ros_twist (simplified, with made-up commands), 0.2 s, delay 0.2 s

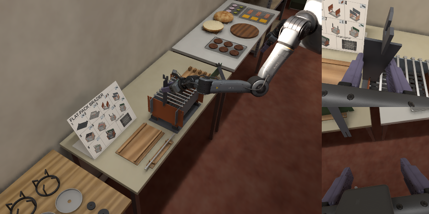R 361 -130 288, 37 13 -92, 34 -94 0, 94. L 458 740 316, 79 24 -57, 28 -96 -2, 43. Base. Camera -498 1592 1389, 55 -47 -69, -65 -76 0

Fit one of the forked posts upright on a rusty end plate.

right_twist: {linear: {x: 0.000, y: 0.000, z: 0.000}, angular: {x: 0.00, y: 0.00, z: 0.00}}
right_gripper: {position: 0.094}
left_twist: {linear: {x: 0.003, y: -0.001, z: -0.132}, angular: {x: 0.00, y: 0.00, z: 0.00}}
left_gripper: {position: 0.033}
cmd_vel: {linear: {x: 0.000, y: 0.000}, angular: {z: 0.00}}
